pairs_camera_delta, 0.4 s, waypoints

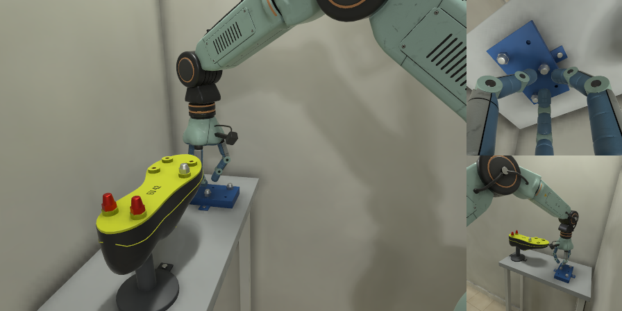R -64 52 733, 3 94 35, -96 12 -26, 22, tips 0 -19 147, 17 9 146, -16 10 146. Base. Camera 368, -3 -94 -34

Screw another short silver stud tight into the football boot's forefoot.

position x=+0 y=+12 z=+5 rotation rx=+0.1 ry=+0.2 rz=+0.1 grip=-1 thumb thumb_x=+0 thumb_y=+2 thumb_z=+0 index index_x=-2 index_y=-1 index_z=+0 middle middle_x=+2 middle_y=-1 middle_z=+0
